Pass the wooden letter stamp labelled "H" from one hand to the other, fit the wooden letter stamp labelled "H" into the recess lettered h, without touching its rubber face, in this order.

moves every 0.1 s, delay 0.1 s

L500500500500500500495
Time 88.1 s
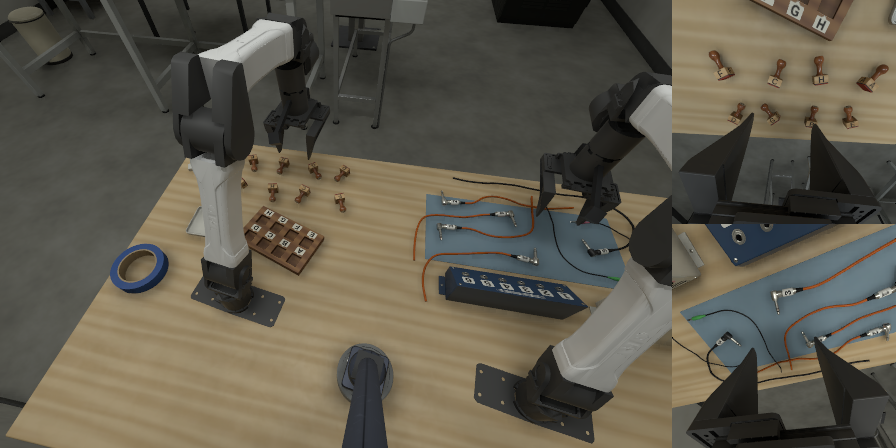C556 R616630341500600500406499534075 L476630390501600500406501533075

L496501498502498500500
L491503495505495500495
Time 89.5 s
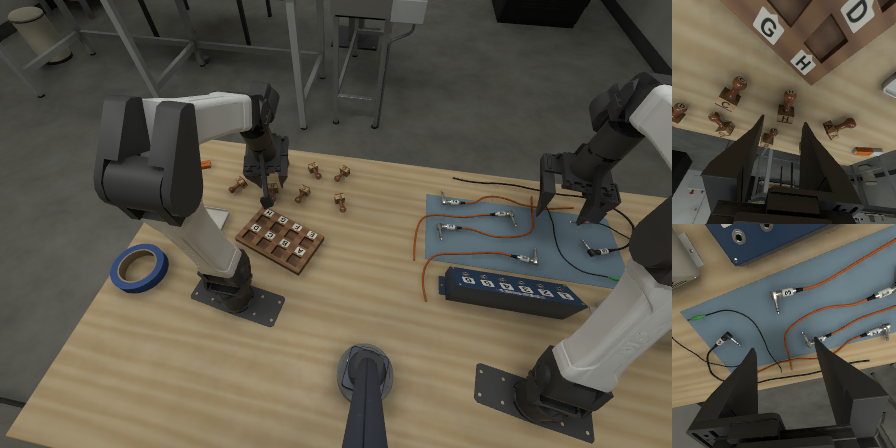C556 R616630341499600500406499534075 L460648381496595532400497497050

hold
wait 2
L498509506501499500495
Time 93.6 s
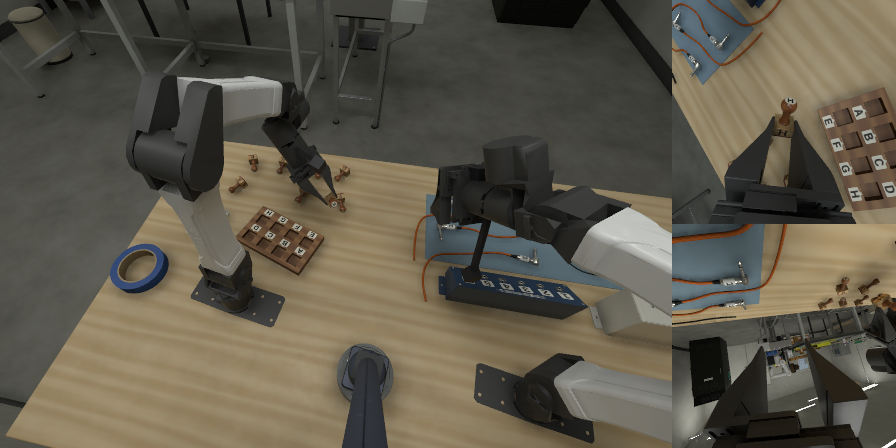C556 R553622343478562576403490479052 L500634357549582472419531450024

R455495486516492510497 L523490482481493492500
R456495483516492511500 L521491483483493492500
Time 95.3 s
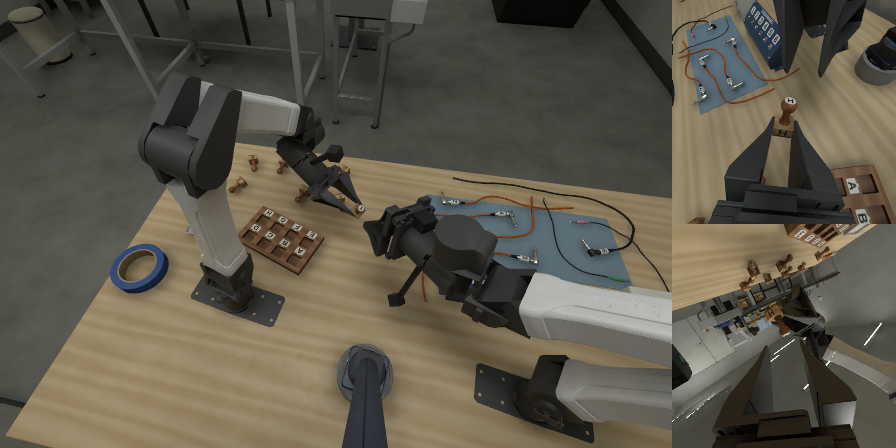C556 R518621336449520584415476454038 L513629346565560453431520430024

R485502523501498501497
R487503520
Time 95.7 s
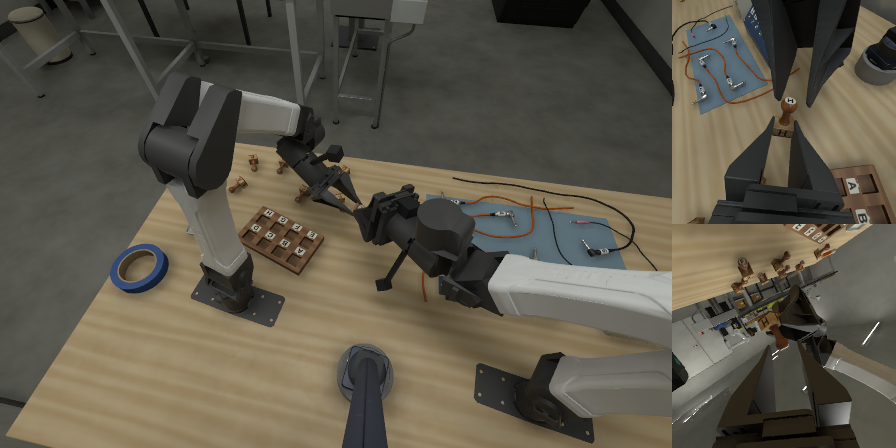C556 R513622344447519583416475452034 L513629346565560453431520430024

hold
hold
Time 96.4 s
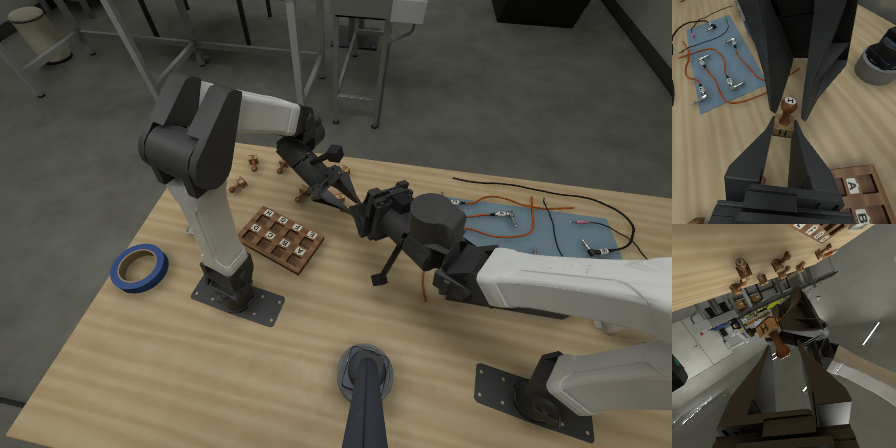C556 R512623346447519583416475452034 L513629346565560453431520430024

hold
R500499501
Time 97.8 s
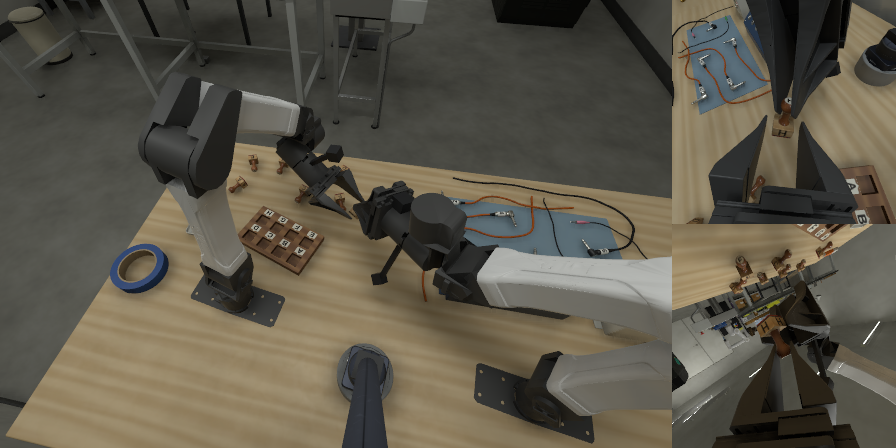C556 R512623346448518583416475452016 L512629347566559453432520429042

L464496524506501502500
R492500502499499500500 L454498522510502503503
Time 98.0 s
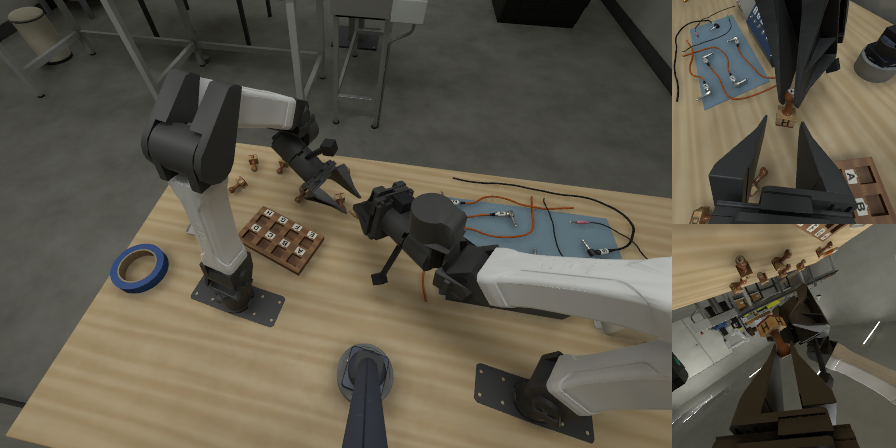C556 R512623346448518583416475452016 L509628350566560454432520429042

R482501506497497499500 L448501518514504505500
R470502512493496497500 L446504513516505507500
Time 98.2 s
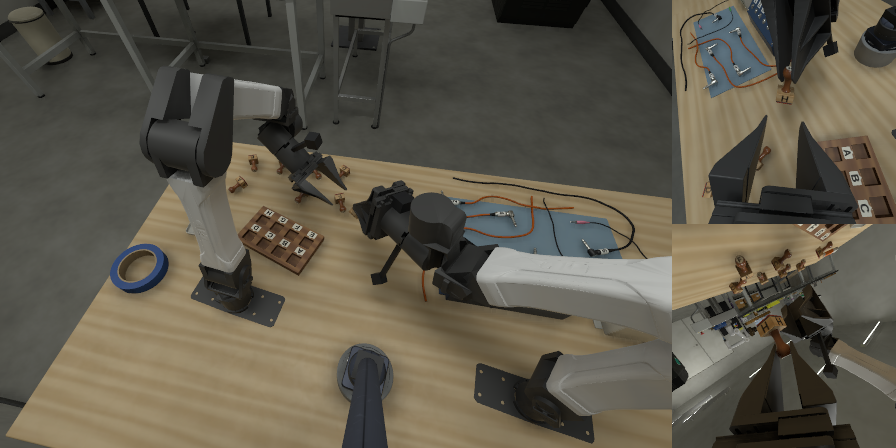C556 R511623347447519583416475452016 L501627355564564457431524431045

R458502515490496496500 L445505509518506508500
R451502518489495496500 L445506507518506508503
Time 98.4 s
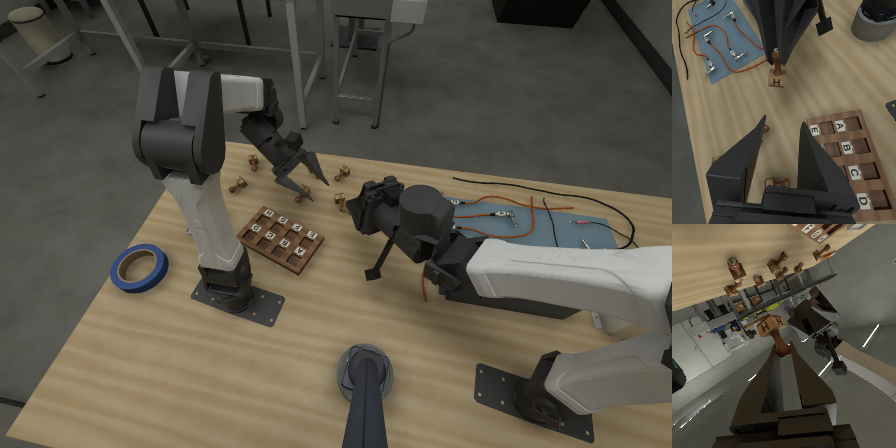C556 R506623349446522581417475451016 L491628358561570463428528436045

R448504518488495496500 L447507507518506508500
R447506518487495495500 L447507507518506509503
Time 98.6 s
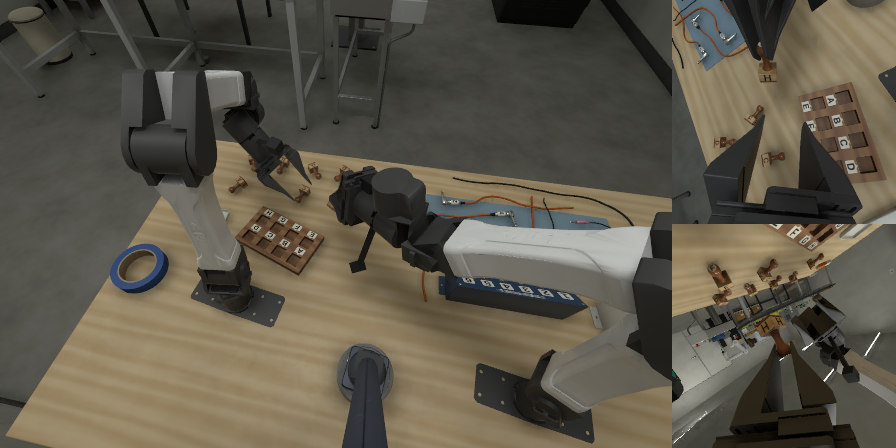C556 R497623353444529578417474451016 L481629360556577469425531442048

R446508517486495494500 L448507505518506509500
R446510516486495494500 L448507503518506509500
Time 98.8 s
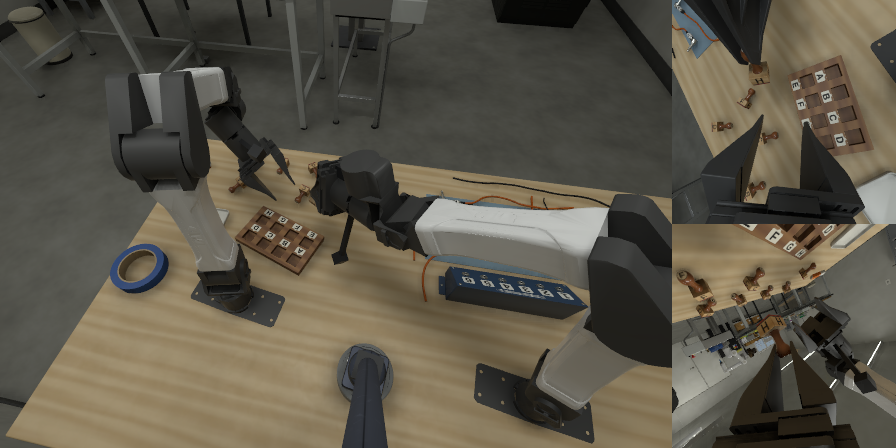C556 R487623357443536574418472450016 L471631361551583477421534449051

R447512513486495494500 L448507501517506510500
R450516509486495495500 L447507500517507511504
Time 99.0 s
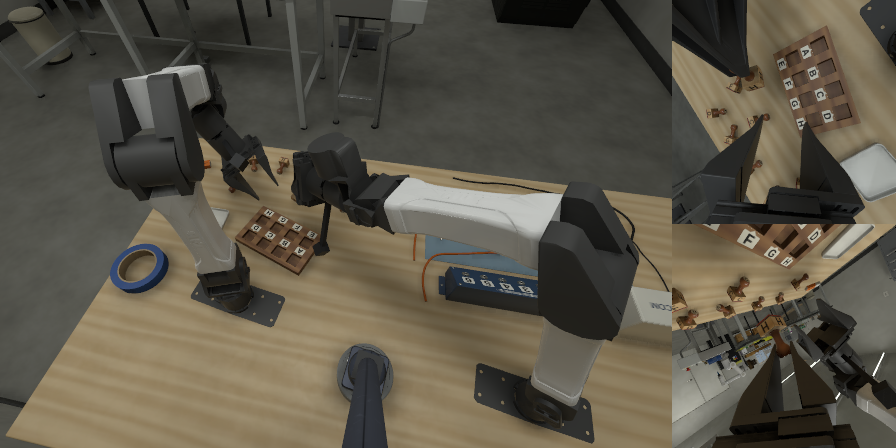C556 R477625360442544568418471450016 L461632362545588485417535456051

R454522506487496495500 L446506500516507512500
R461527504489496495500 L445506500515506512500
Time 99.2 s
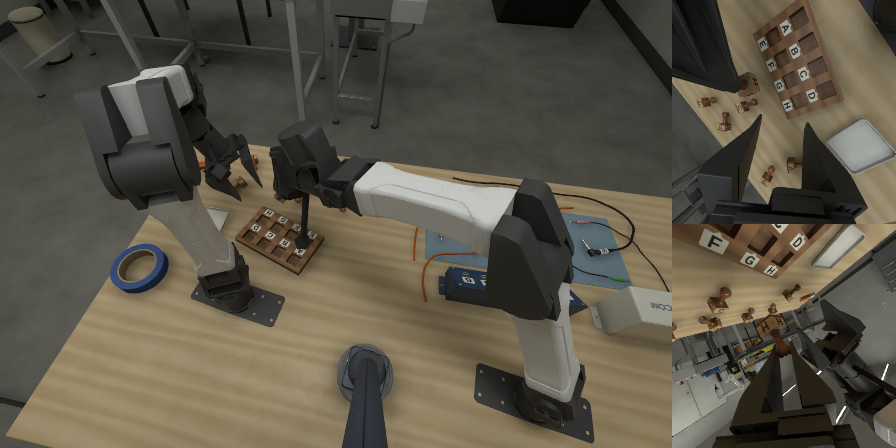C556 R467627363442552563419469450016 L451633362539592493414534463055

R470529503491497496500 L447505499513506512500
R481527500 L452505498511505512505
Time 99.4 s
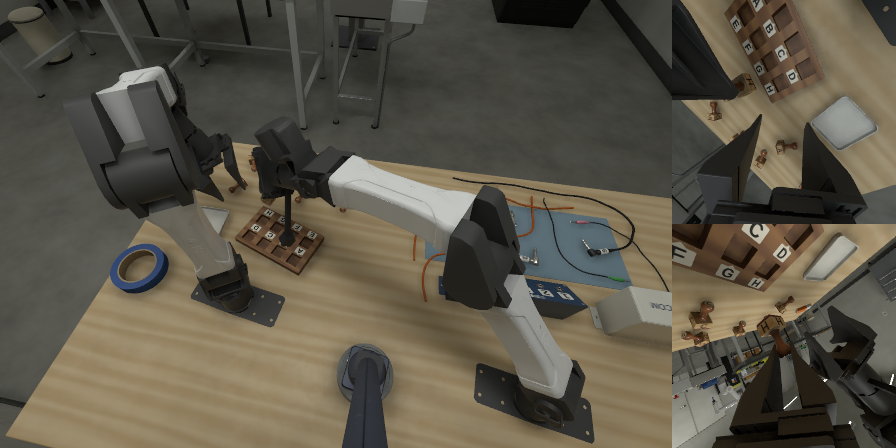C556 R459631364442557557419468450016 L441634363532595502410531469055

R491524497 L459503496509505511500
R497519495498500499500 L470502495506503508500
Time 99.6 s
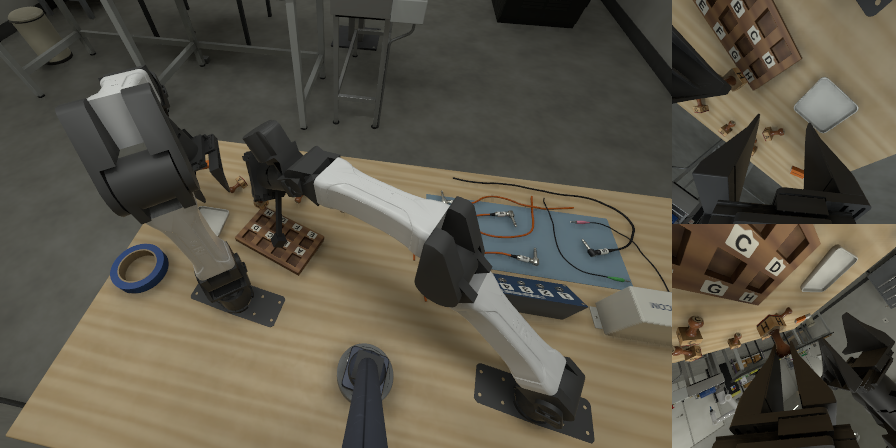C556 R455636365442560555420467450016 L432635363525597508407526475060

R499515495
R499507497 L494500498501501502500
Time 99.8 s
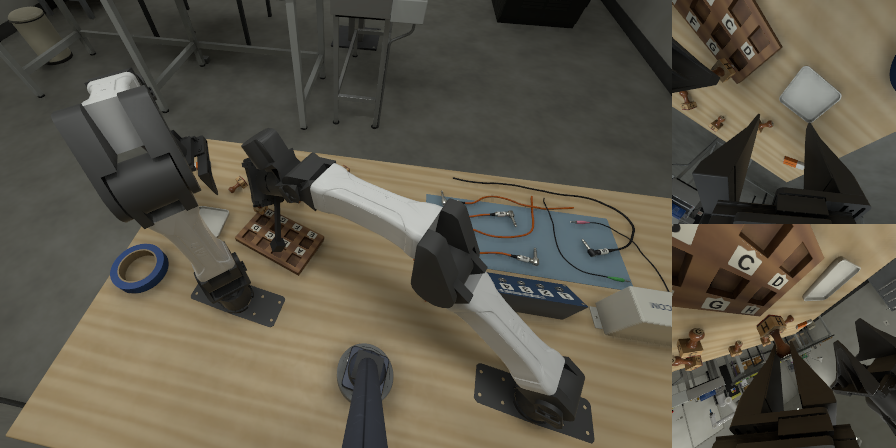C556 R455640364442562554419468451016 L426636362519597512405522478060

R499502498
L499500500
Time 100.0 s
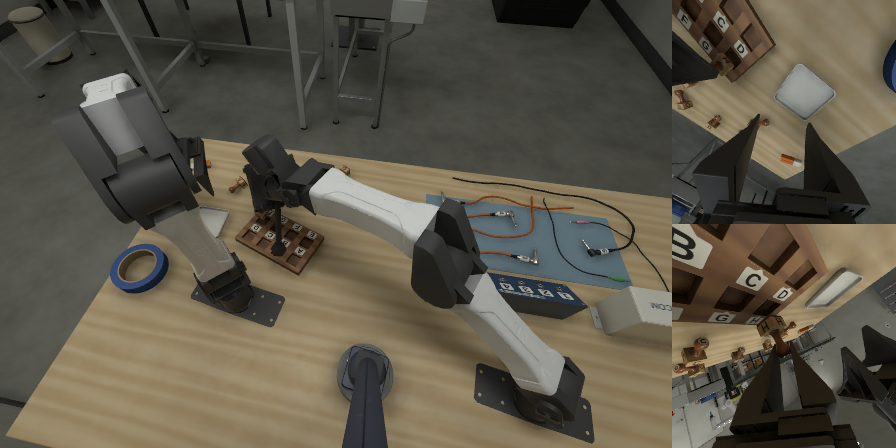C556 R455642363443562553419468451016 L425636361519597513405521478060

hold
hold
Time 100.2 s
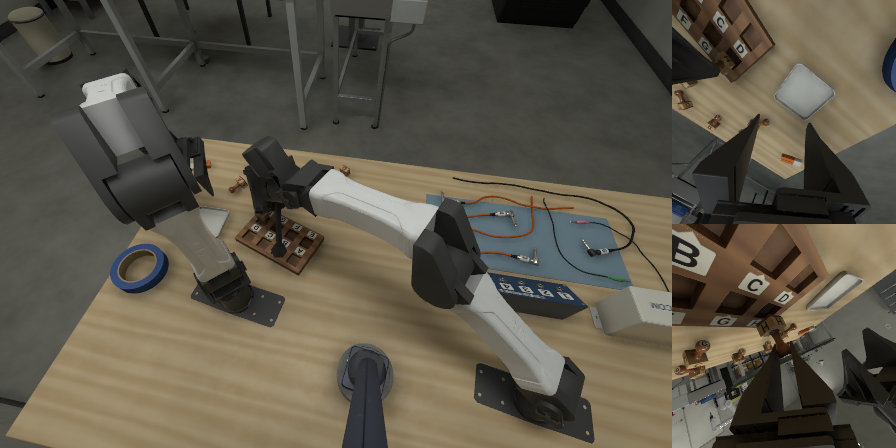C556 R455643363443563553419468451016 L424636361518597513405521479060

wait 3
R499495498
R500495496
R500497496
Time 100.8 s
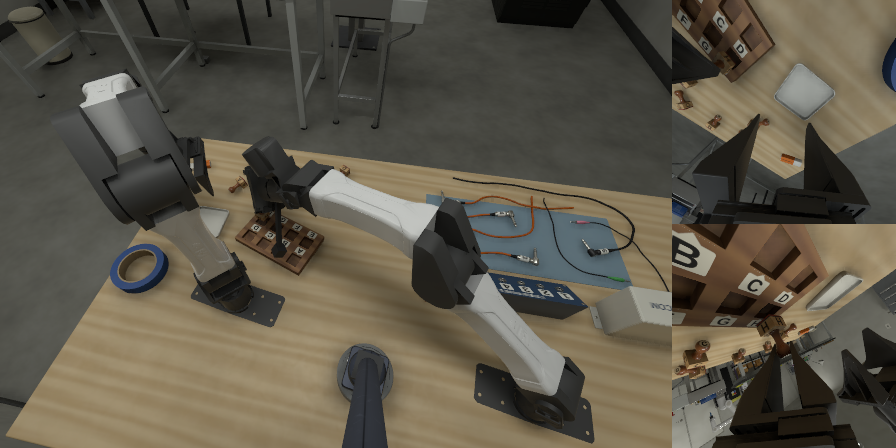C556 R455643362443563553419468451016 L424636361518597513405521479060

R498499497
R497499499
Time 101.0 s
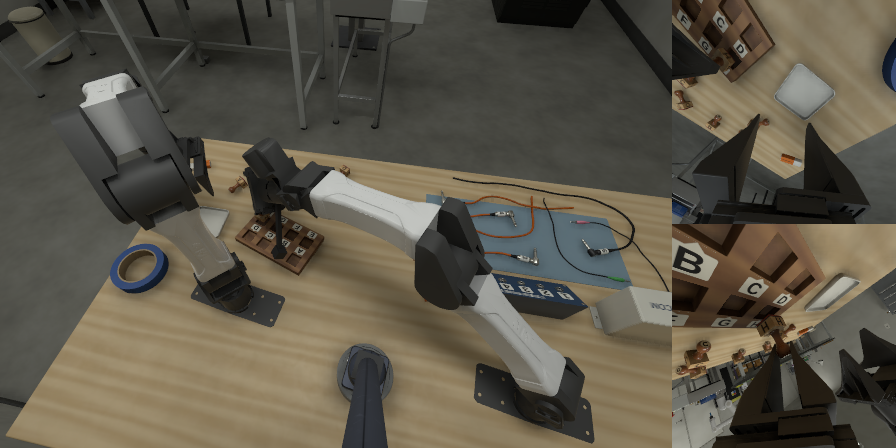C556 R455642361443562553419468451016 L424636361518597513405521479060

R497498500
R498498501
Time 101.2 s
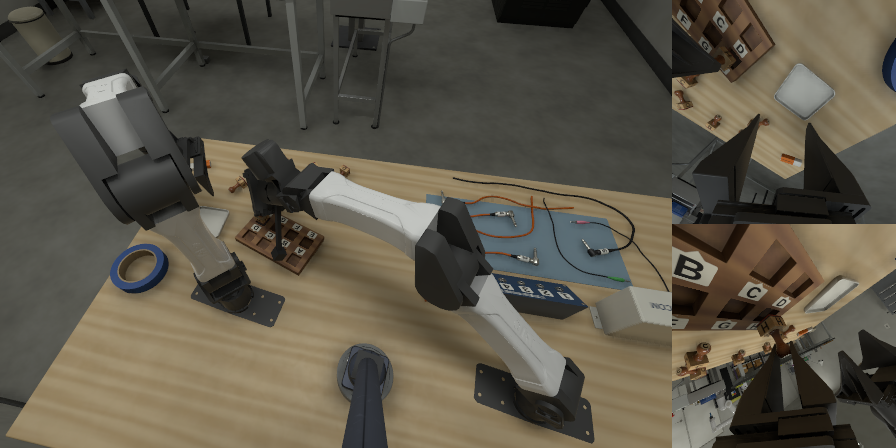C556 R455643361443563553419468451016 L424636361518597513405521479060

hold
hold
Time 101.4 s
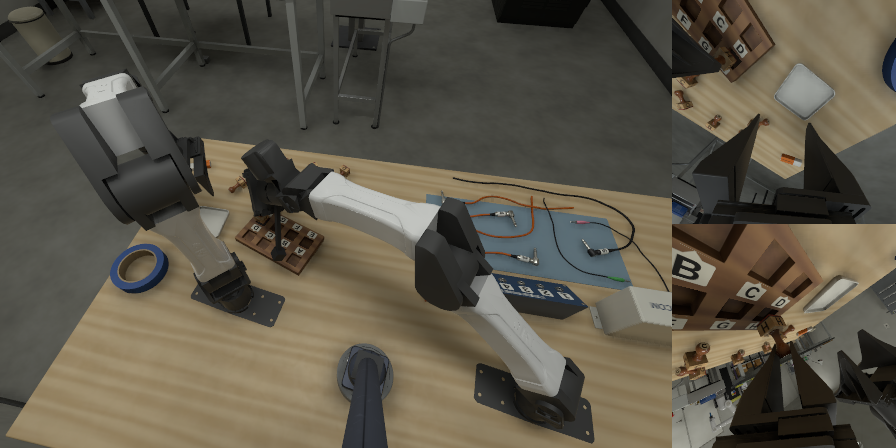C556 R455643361442562553419467451016 L424636361518597513405521479060

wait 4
R499500502
R499501503
R499502503
R499504503
R498506502
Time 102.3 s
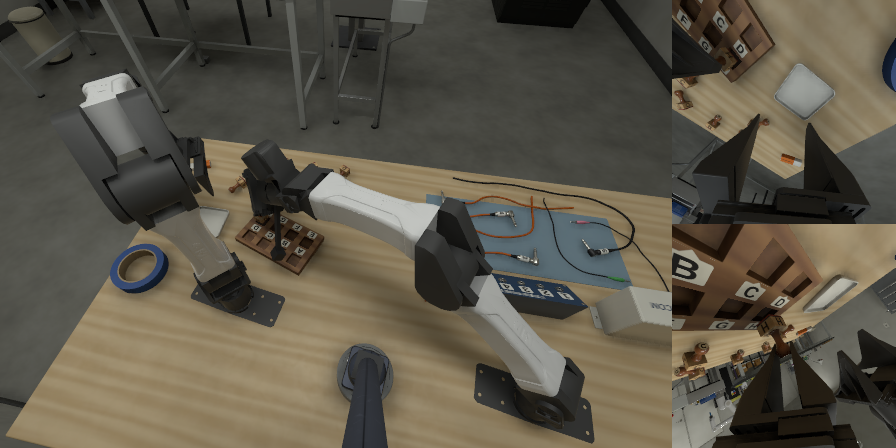C556 R455643361442562553419467451016 L424636361518597513405521479060

R498508501
R499509501
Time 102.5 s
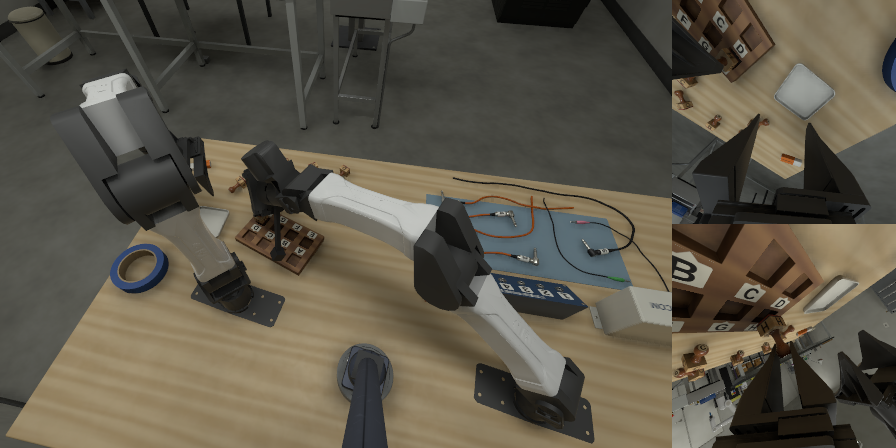C556 R454644362442562553419467451016 L424636361518597513405521479060

R500509501
R500508500
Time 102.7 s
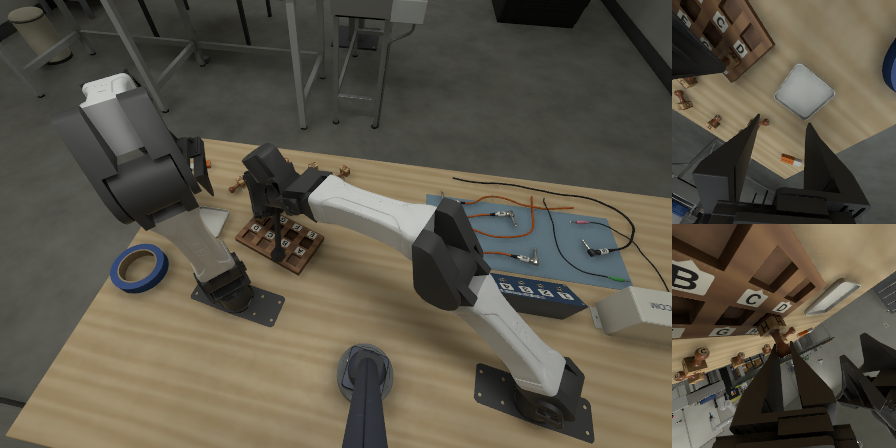C556 R454645362442562553419467451016 L424636361518597513405521479060

hold
hold
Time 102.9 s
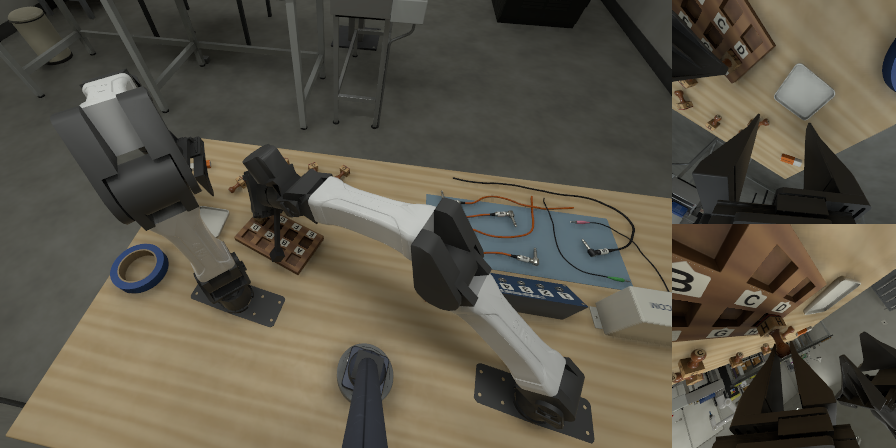C556 R453645362441560554420466450016 L424636361518597513405521479060

R504508498
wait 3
R505508497
R507508497
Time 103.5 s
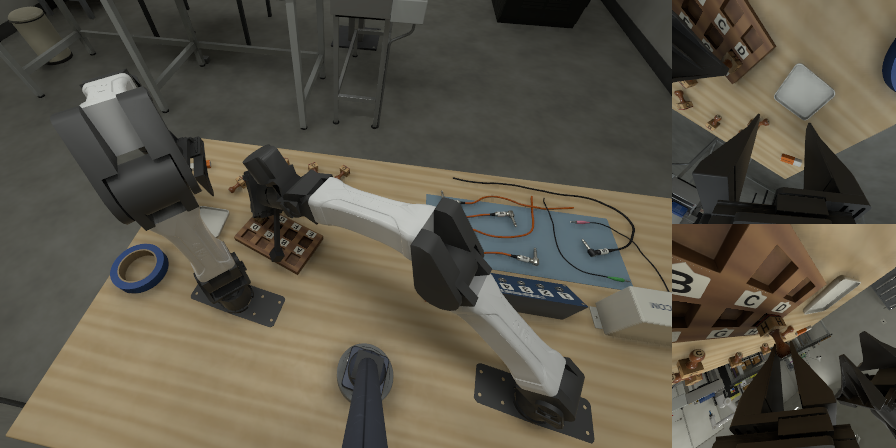C556 R453645362441560554420466450016 L424636361518597513405521479060

R507506496
R507504496
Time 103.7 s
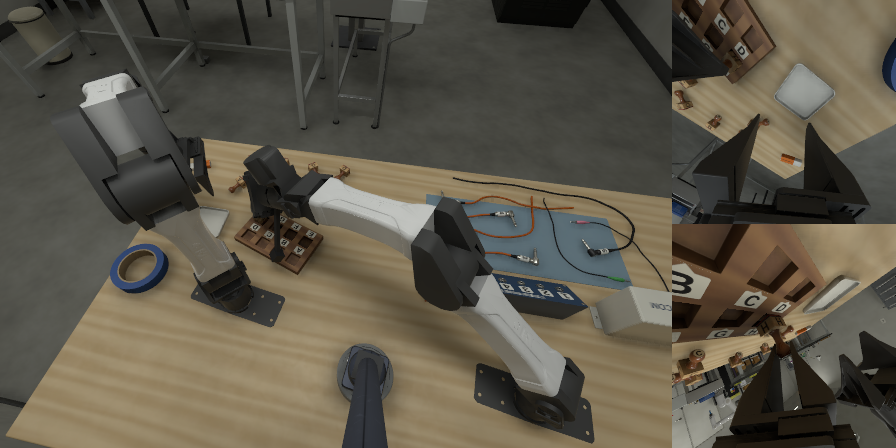C556 R454645363441559555420466450016 L424636361518597513405521479060

hold
hold
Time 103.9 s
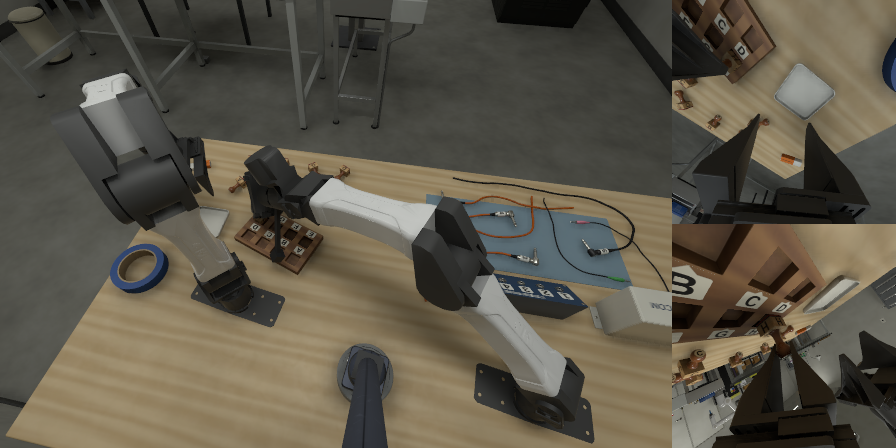C556 R454645362441559555420466450016 L424636361518597513405521479060

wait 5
R507504497
R508505497
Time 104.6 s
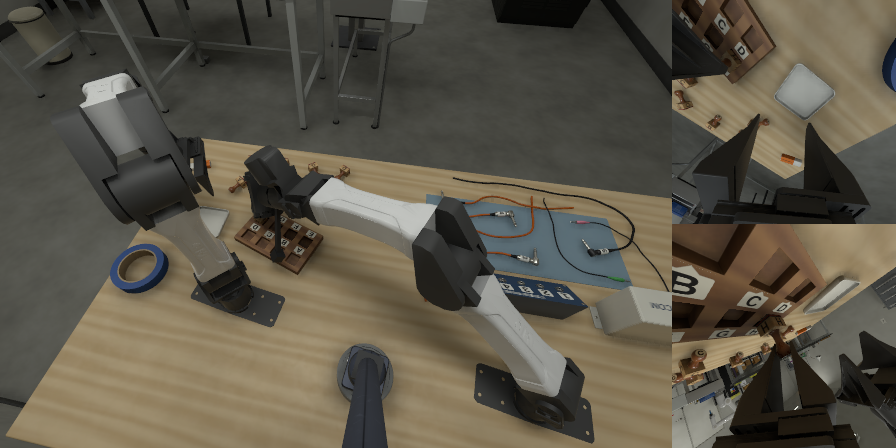C556 R454645362441559555420466450016 L424636361518597513405521479060

R507506498
R505507498
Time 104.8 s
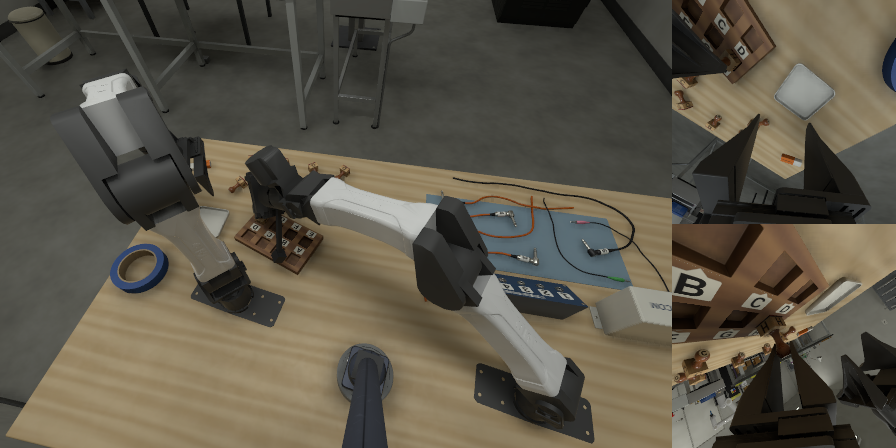C556 R455645362441560554420466451016 L424636361518597513405521479060

R504509498
R504509498
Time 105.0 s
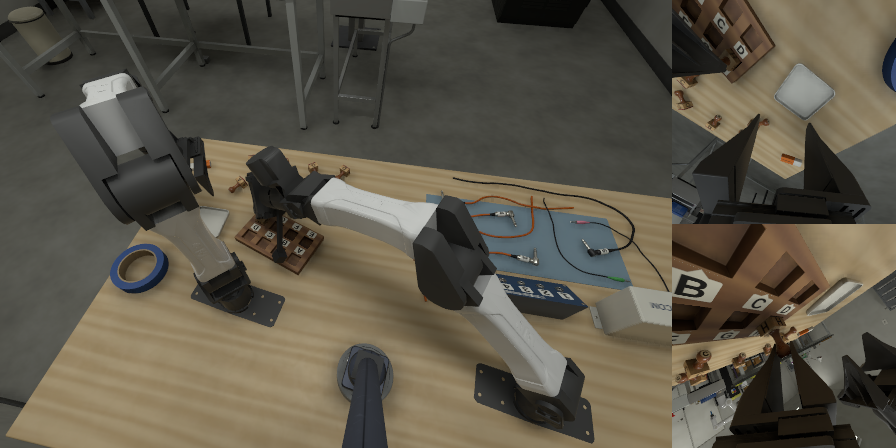C556 R455646362441560554420466451016 L424636361518597513405521479060

hold
hold
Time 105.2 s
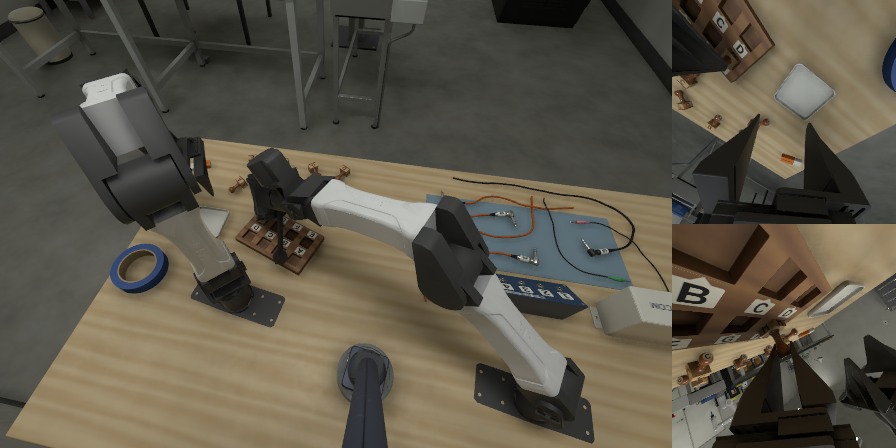C556 R455647362442560554420466451016 L424636361518597513405521479060

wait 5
R503504499499500498520
hold
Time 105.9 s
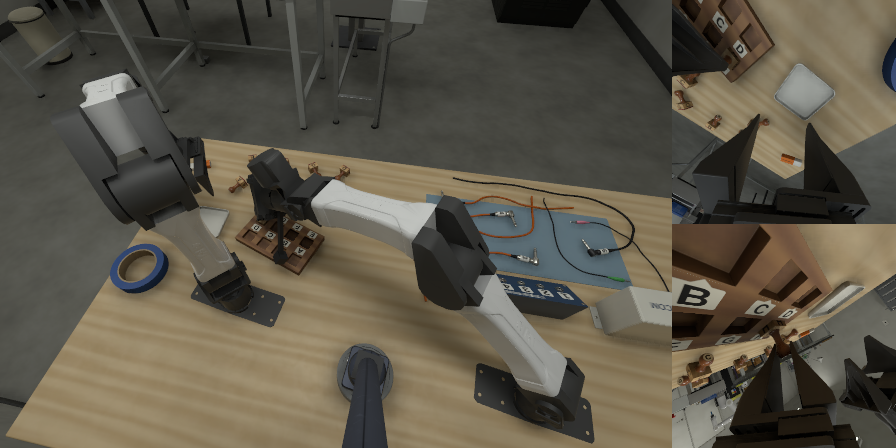C556 R455647362442560554420466451016 L424636361518597513405521479060

hold
hold
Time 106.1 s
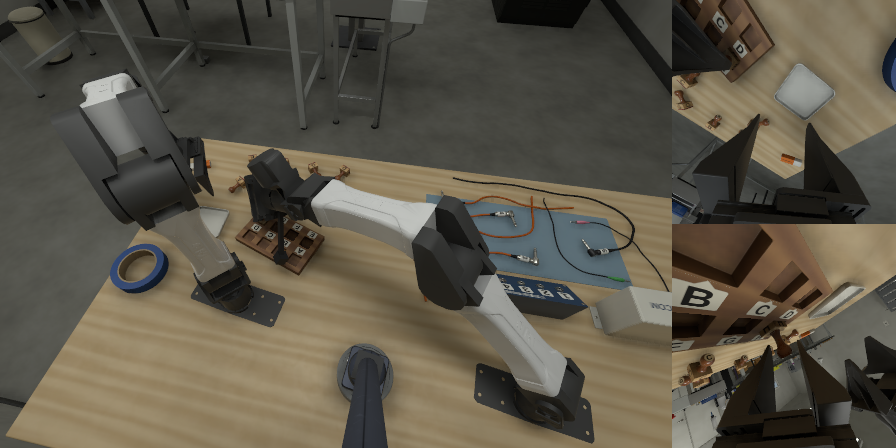C556 R456648362442561554419467451036 L424636361518597513405521479060

R504499498500499499506
R507492495
